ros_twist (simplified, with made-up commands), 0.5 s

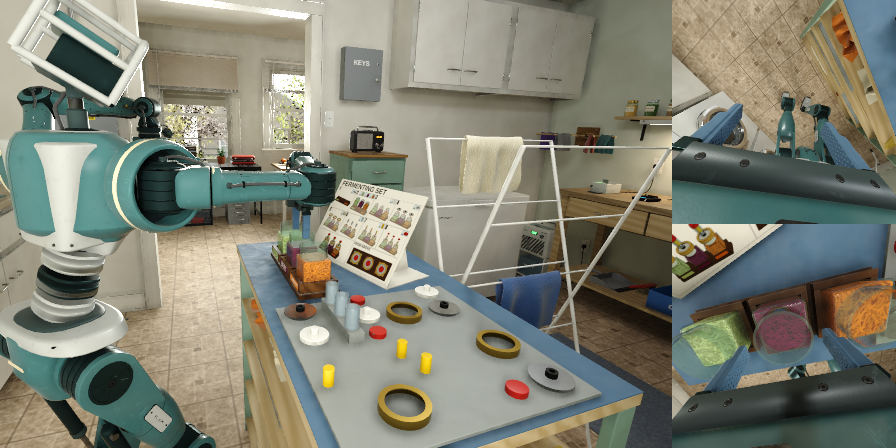R 521 -229 147, 0 -1 -100, -65 -76 0, 102. L 352 221 288, 0 0 -100, 0 -100 0, 110. Base. Camera -434 -868 469, 85 46 -25, 48 -88 3

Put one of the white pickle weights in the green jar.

right_twist: {linear: {x: 0.000, y: -0.005, z: 0.033}, angular: {x: 0.02, y: 0.01, z: 0.00}}
right_gripper: {position: 0.062}
left_twist: {linear: {x: 0.000, y: 0.000, z: 0.000}, angular: {x: 0.00, y: 0.00, z: 0.00}}
left_gripper: {position: 0.110}
cmd_vel: {linear: {x: 0.000, y: 0.000}, angular: {z: 0.000}}
